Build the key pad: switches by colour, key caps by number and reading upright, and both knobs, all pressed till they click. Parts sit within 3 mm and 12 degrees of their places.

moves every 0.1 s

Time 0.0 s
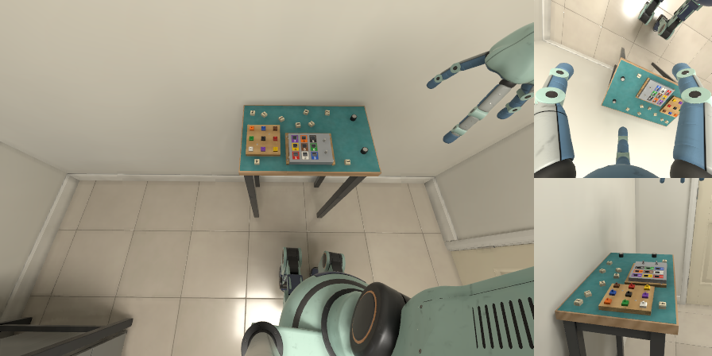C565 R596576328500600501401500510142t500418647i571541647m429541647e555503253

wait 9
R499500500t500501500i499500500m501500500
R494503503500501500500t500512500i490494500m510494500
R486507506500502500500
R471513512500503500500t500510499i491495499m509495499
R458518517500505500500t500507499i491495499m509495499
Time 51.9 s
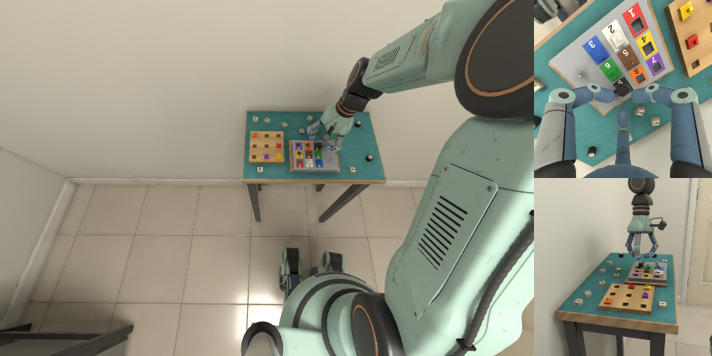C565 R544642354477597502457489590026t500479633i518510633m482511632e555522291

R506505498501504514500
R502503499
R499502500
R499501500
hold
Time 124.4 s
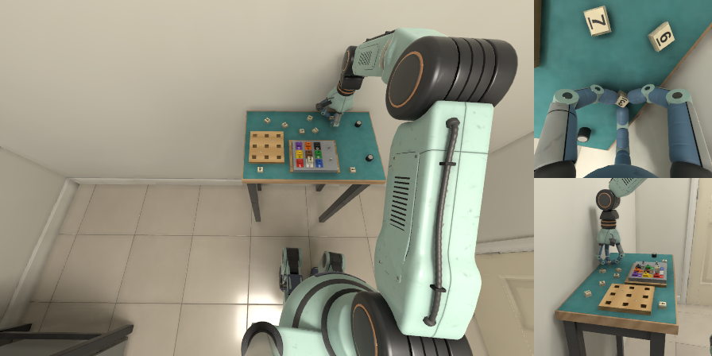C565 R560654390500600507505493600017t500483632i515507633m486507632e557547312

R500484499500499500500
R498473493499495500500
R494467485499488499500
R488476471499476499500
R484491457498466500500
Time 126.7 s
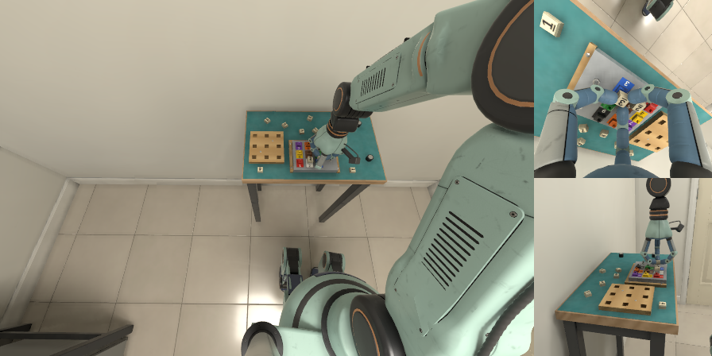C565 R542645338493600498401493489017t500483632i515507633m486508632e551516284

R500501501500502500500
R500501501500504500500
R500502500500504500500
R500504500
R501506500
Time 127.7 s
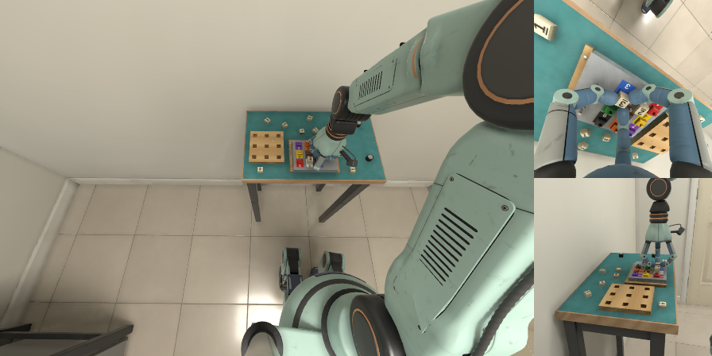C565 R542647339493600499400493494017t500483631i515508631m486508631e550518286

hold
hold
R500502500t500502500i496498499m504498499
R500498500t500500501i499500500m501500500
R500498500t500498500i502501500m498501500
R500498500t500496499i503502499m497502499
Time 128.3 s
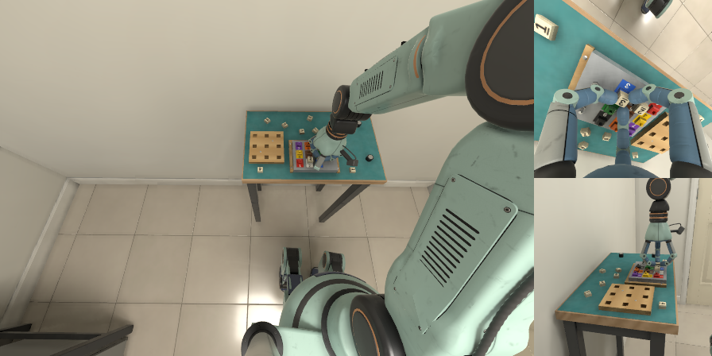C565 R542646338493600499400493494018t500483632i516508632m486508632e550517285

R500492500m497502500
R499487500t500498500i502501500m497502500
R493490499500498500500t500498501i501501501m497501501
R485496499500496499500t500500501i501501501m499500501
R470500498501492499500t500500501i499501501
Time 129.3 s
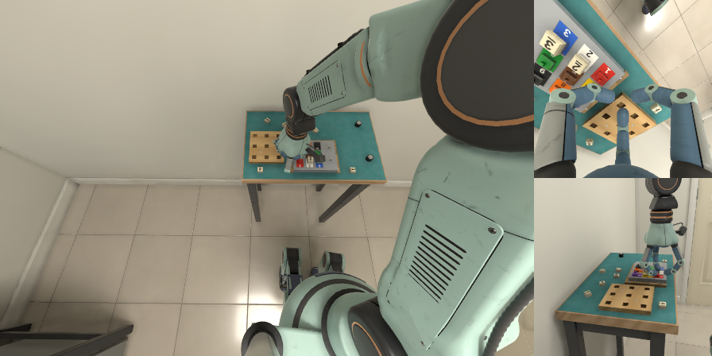C565 R513643335498600500405498468025t500479632i518510633m482510632e539516283

R450506495500486498500
R453512496501488499500
R465515496501491500500
R479514497500495500500
R491510499500498500500
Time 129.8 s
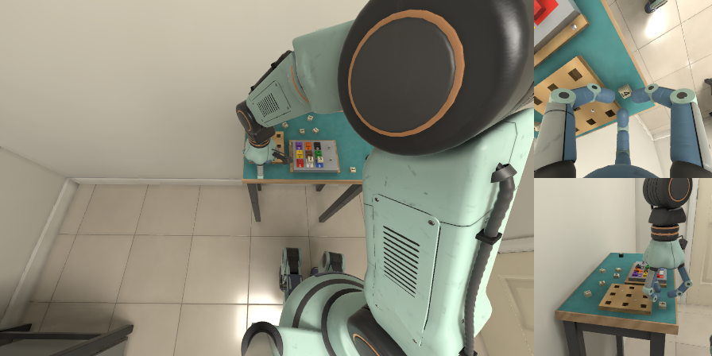C565 R492648333501600500413501450025t500479632i518510633m482510632e527522287

R498506500
hold
hold
hold
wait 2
R500503500
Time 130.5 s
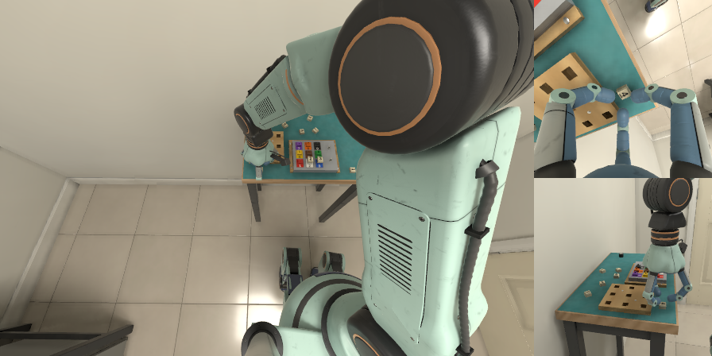C565 R492650333500600500413501450025t500479632i518510633m482510632e526523287

R500507500
R500509500
R500509500t500505500i496497500m504498500
R500507500500499501500
R500504500i495497499m504498500
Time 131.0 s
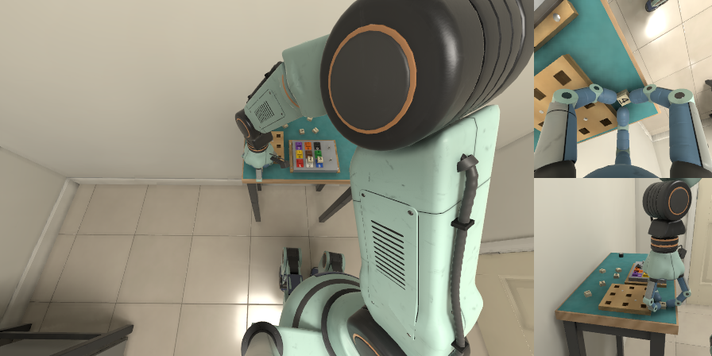C565 R492654333500600500414500449019t500483632i515509633m485509632e525525289

Rt500504500i495497499m504498500
Rt500499501i499500500m500499500
R499502500499500500500t500501499i497498498m503498498
Rt500503497i495497496m506496496
R500502500t500505497i493496495m507496495
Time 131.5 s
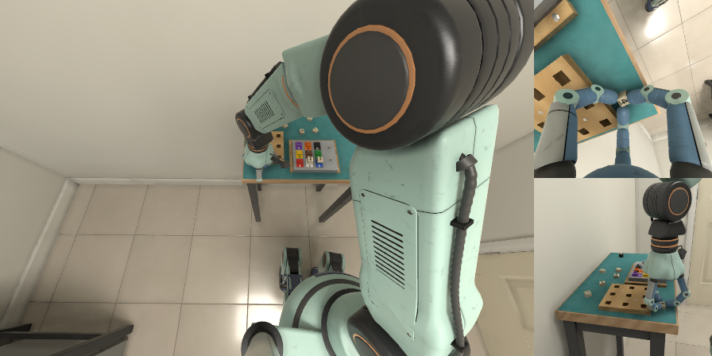C565 R491654333500600500414500449016t500483632i513507633m486508633e525525289

Rt500505497
R500500500
R500494500
R500485501500501500500t500504497i494497496m506496496
R502473501500506500500t500503498i496498497m505497497
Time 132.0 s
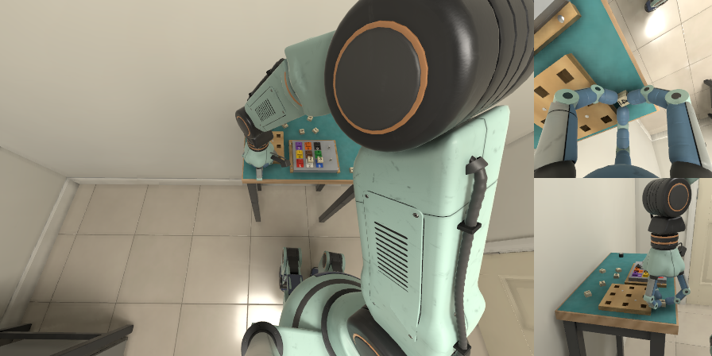C565 R492651333500600500414500450016t500483632i513507633m486508633e526523288

R505466502500513500500
R511477504500525500500
R516492506500536500500
R518500507499541500500
R518500508500543499500t500504498i495497497m506496496
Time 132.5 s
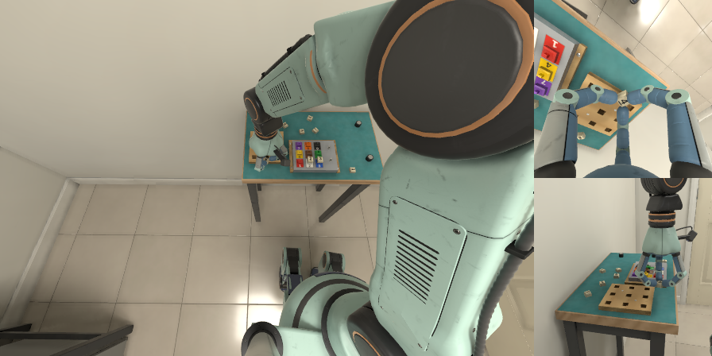C565 R498642335499600500400499499017t500483632i513507632m486508633e532519284

R518500508500544499500t500505497i494496496m507496495
R519500507500544500500
R519500507500544500500
R519500507500544499500
R518500507500544499500
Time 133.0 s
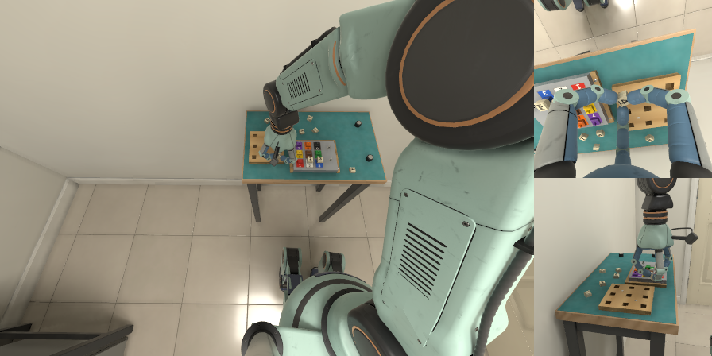C565 R507642339500600500426500567016t500483632i513507632m486508633e536519285

R518500507501544499500
R519500508501544499500
R519500507500544500500
R518500507500544500500
R519500507500544499500
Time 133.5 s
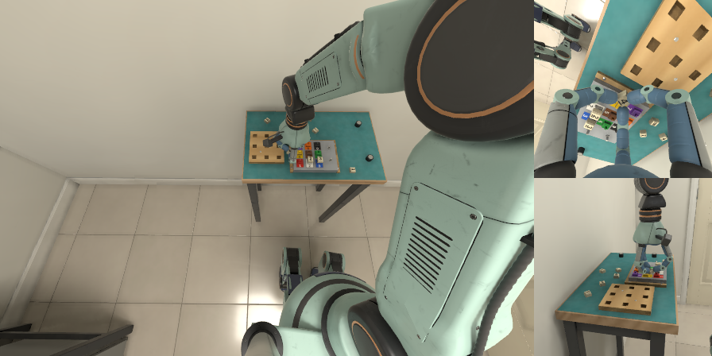C565 R518642343500600500507500600016t500483632i513507632m486508633e540519286

R518500507500544499500
R517500507501544500500
R513500505501543500500
R508501503500540499500
R503504502500530499500
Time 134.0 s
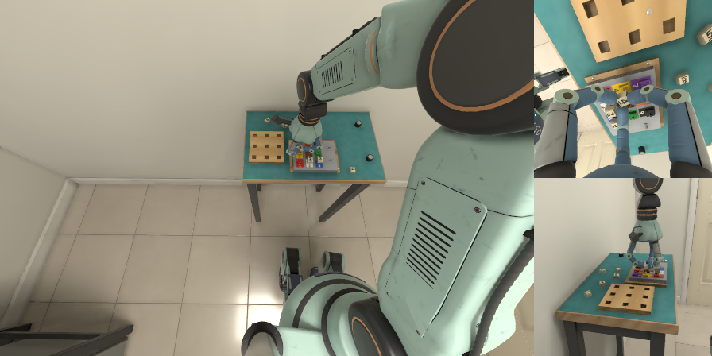C565 R525642346500600500576500565016t500483632i513507632m486508633e543519287

R501508501500519500500
R500507500500509500500i495497498m506496496
R500504499t500504497i497498498m505497496
R500502499
hold
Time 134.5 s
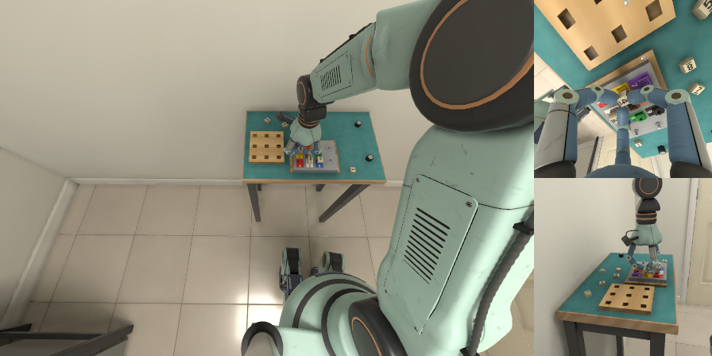C565 R526644346500600500587500550017t500483632i514507633m486508632e542520289

hold
hold
hold
R500500500501501500500
R500501500502502501500
R500502500
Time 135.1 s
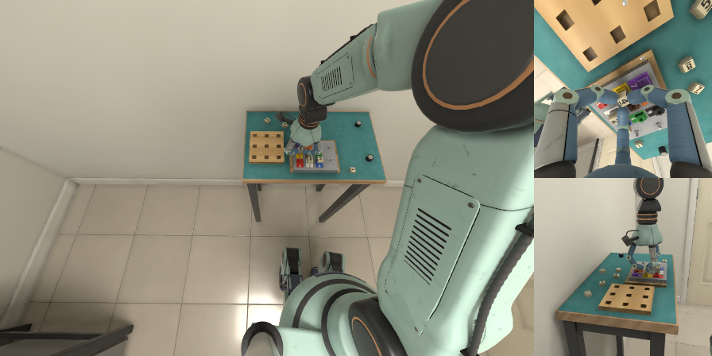C565 R526645346499600502587500549017t500483632i514507633m486508632e543520288

R500503500
R500505500
R500507500
R500508500
R500509500i495497498m505496497
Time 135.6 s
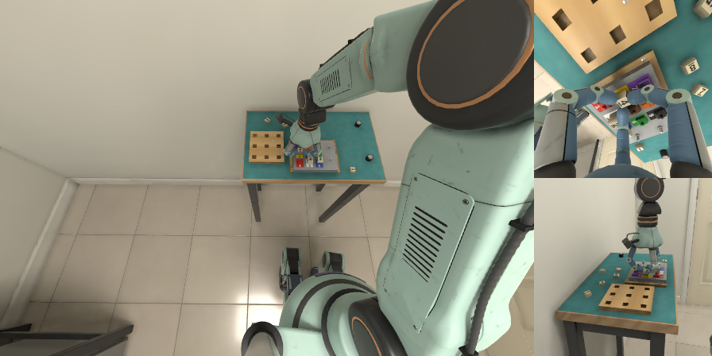C565 R526647347499600502587500549017t500483631i514507632m486508631e542521290

Rt500505498m506495497
Ri492496496m507496497
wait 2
R500503500t500503499i496498498m504498498
R500499500t500499500i499500500m501500500
R500498500t500498500i502501500m498501500
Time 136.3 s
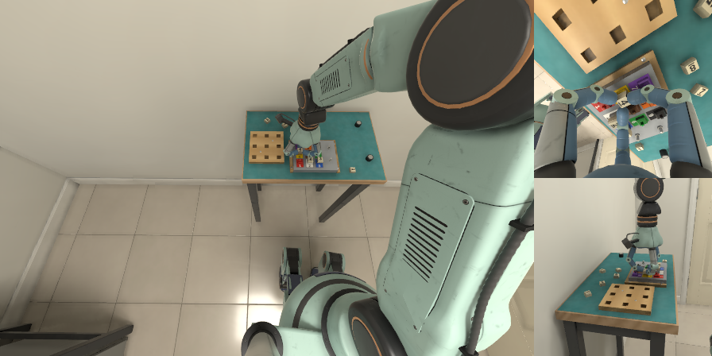C565 R526646346499600501587500549017t500483631i514507632m485508631e542521289

R500498500t500496500i503502500m497502500
R500493500t500497500i503502500
R501488499i504502500m498501500
R508491497t500499501i503502501m498501501
R518497494500501500500t500499501
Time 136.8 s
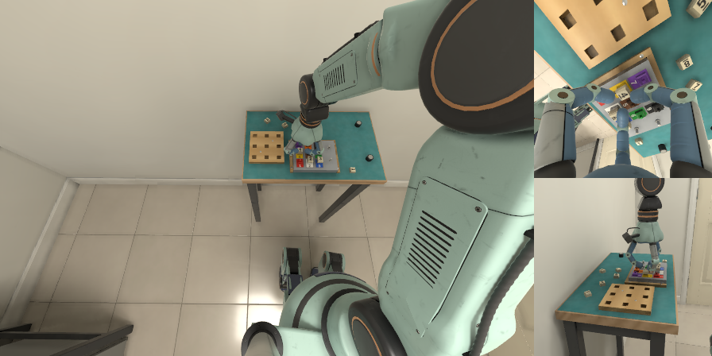C565 R527643346499600502587500549025t500479632i518510632m482510631e544519287

R535499490499502500500
R550500484499503500500
R558500482500504500500
R560501481500504499500
R559506481499504499500i500501500m499501500
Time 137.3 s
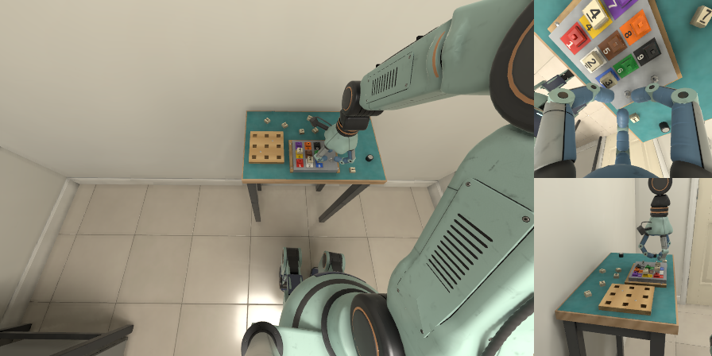C565 R553643338499600501590500544027t500478632i519510633m481510632e553515281

R555512482499504499500
R541515487
R525514492499501499500
R512511496
R503506499
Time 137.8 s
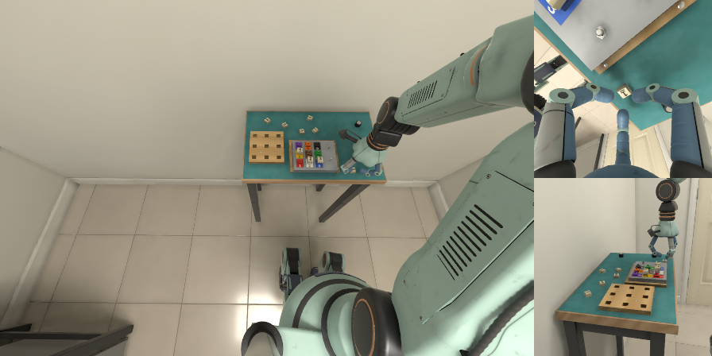C565 R572649332500600500592500540028t500478632i519511633m481511632e561517283

hold
hold
hold
hold
hold
R500504500
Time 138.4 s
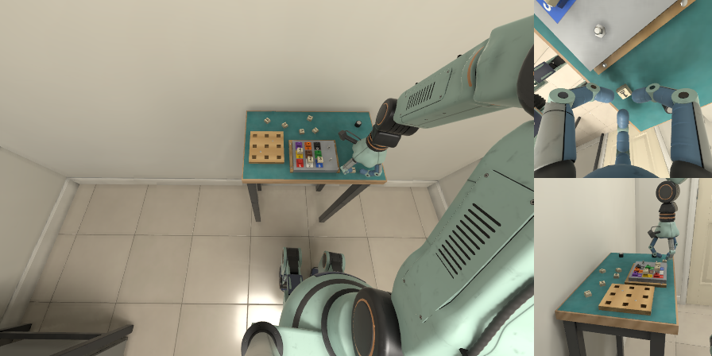C565 R572650332500600500592500540028t500478632i519511633m481511632e561517284

R500507501
R500509501
R500509500t500505500i496497500m504498500
R500507500
R500504500i496497500
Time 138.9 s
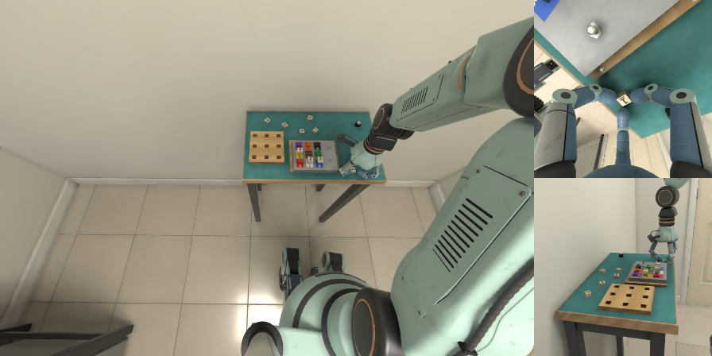C565 R572654332500600500592500540022t500482632i516509633m483510632e561519287

Rt500504500i496497500m504498500
Ri495498500m504498500
Rt500499500i499500500m500500501
Rt500500498i497499497m502498498
Rt500503497i494497495m505497496
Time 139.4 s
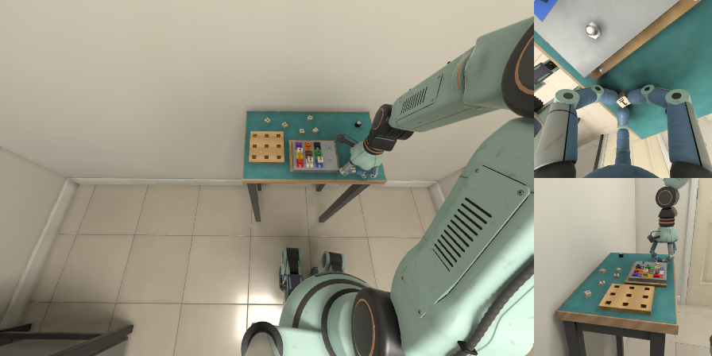C565 R572654332500600500592500540018t500483633i514508633m485509633e561519287

Rt500502498i496498497m504498497
R500499500t500503498m504498497
R500493500t500504498i495497497m505497497
R499484500m506497497
R492472501500494500500t500503499i496498498m504498498
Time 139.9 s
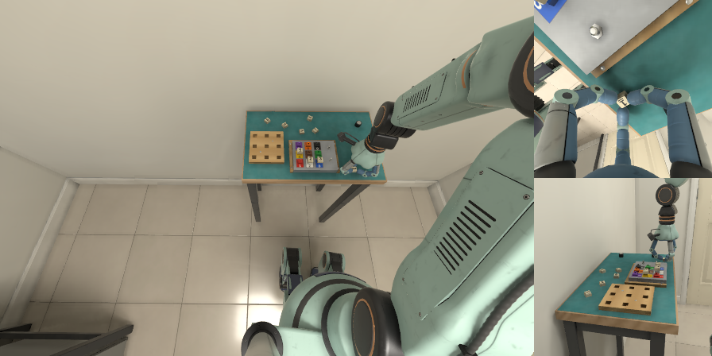C565 R572651332500600500592500540017t500483632i513508632m485508632e561518285

R482466503500486501500
R466477505500474501500t500503498
R451492507500462500500t500504497i496497497m505497497
R442500509500455500500i495497497
R440500509500453501500t500505497i494496496m506496496
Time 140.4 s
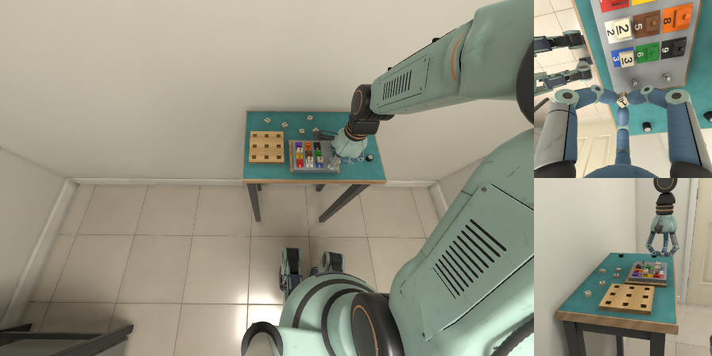C565 R551642335500600500557500582017t500483632i513507632m485509632e552513279

R442500508500454501500
R446501508500454501500
R459501506499454501500
R475501504499458501500
R488504502500468501500
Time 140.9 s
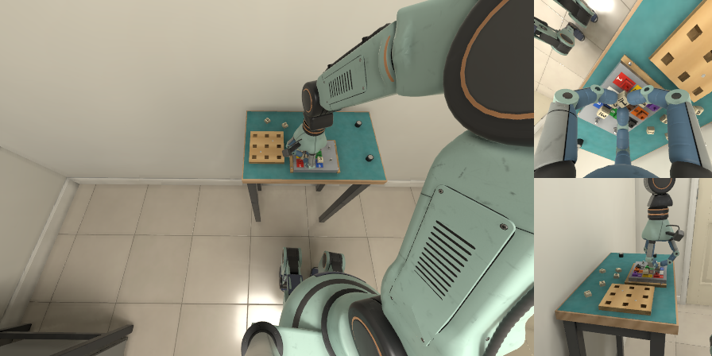C565 R527642338500600499476501597017t500483632i513507632m485508632e544516283

R497508500500480501500
R500508499500491501500
R500505500
hold
hold
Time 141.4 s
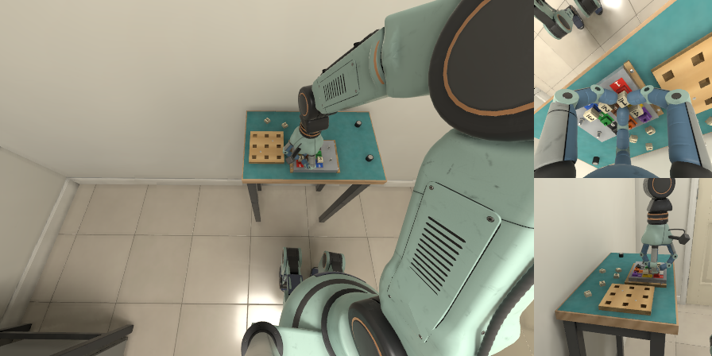C565 R526645338500600500459500591017t500483632i513507632m485508632e543517284

hold
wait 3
R499501499
R499502499
R500503500
R500504500
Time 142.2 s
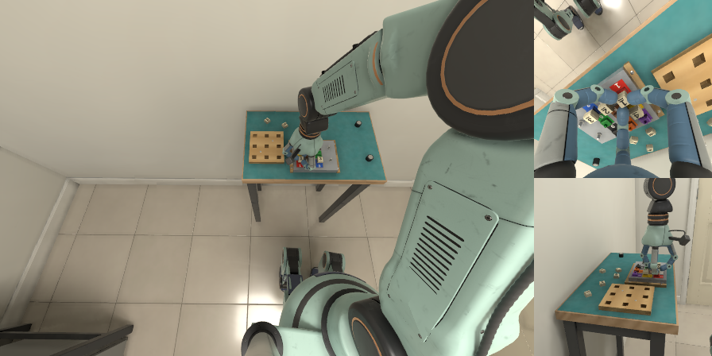C565 R526646338500600500459500591017t500483632i513507632m485508632e543517285

R500506500
R500507500
R500508500t500505496i495496497
R500508500
hold
Ri496497499
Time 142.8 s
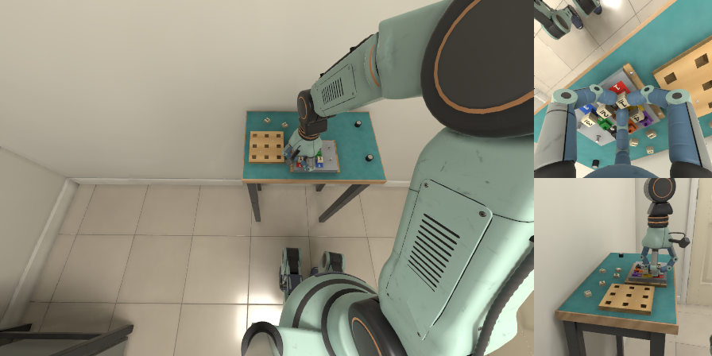C565 R526647338499600500459500591017t500482631i513507630m485508631e543518286

hold
R500505500t500504498i497498499m505498498
R500502500t500501500i499499500m502499500
R500498500t500499500i501500500m499500500
R500497500t500497500i503502500m497502500
R501497500t500497500
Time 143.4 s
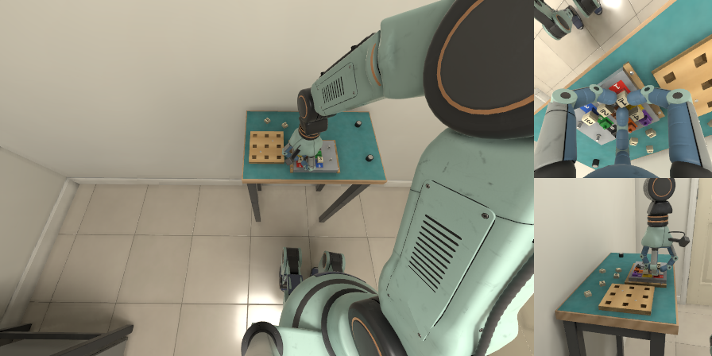C565 R526646338500600500459500591019t500481631i514507631m484508631e543518285

R500492500i504503500
R500488501t500498501i503502501m499501501
R498491507500497500500i503502501m499501501
R496497517500492500500i502501501m499501501
R492500533500485500500i501501501m499501501
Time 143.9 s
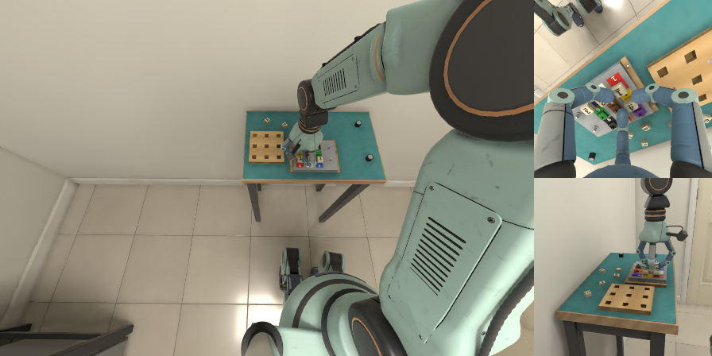C565 R525642342500600500454500589027t500478632i518510632m481510632e543518285

R488500547500479500500
R486501554500475500500
R486502556500474500500
R486507555501475500500
R487512552501476500500
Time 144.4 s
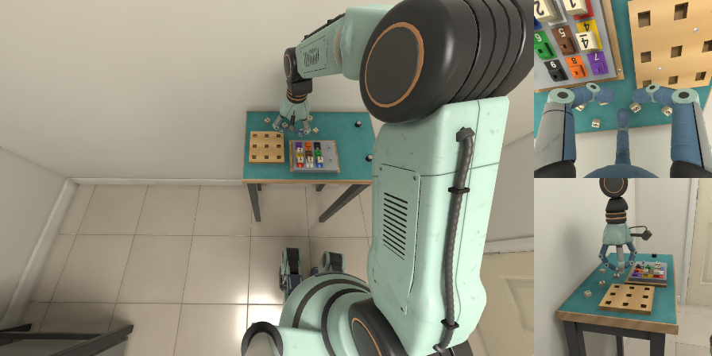C565 R518643370500600499420501560028t500478632i519511632m481511633e538533301

R491515538501482500500
R494514523501489500500
R497510510
R499506503501499501500
hold
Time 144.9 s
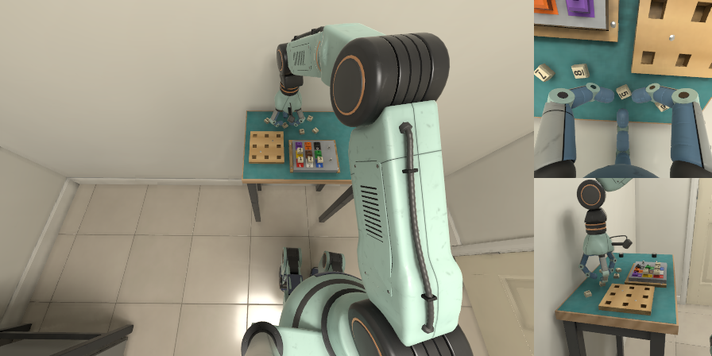C565 R514649381500600499410500544028t500478632i519511632m481511633e535545309

hold
hold
hold
hold
R500503500
R500507500
